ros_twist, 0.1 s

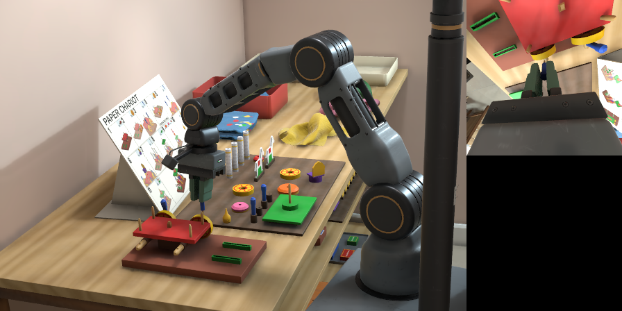R 524 -31 124, 1 13 -99, 100 -3 1, 12. Base. Camera -351 1333 815, 47 -81 -35, -87 -48 -5

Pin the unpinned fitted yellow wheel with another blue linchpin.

twist: {linear: {x: 0.001, y: 0.000, z: -0.041}, angular: {x: 0.11, y: 0.05, z: -0.09}}
gripper: {position: 0.009}
cmd_vel: {linear: {x: 0.000, y: 0.000}, angular: {z: 0.00}}
